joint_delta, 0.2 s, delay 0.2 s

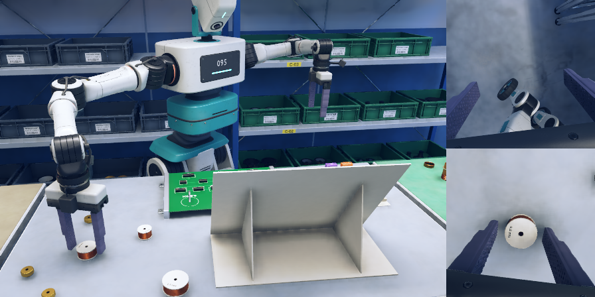R joints 64 86 -73 65 -88 81 -145, 357 -675 847, 0 0 -100, 83 55 0, 68. L joints 116 88 -106 124 -84 98 -90, 330 390 957, 0 0 -100, 80 -60 -1, 128. Torso joints 340. Base. Camera 1116 -953 1423, -65 65 -40, 70 71 0

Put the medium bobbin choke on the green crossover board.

R488495494496506483498460 B500500500
